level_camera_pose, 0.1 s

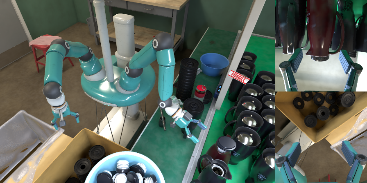R -368 771 577, -1 100 0, -92 -1 -40, 90. L 289 793 521, 72 42 -54, 60 1 80, 82. Camera 1011, -1 69 72, 100 2 0
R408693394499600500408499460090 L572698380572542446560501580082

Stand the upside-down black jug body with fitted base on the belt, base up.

L572699381572543446559501580048
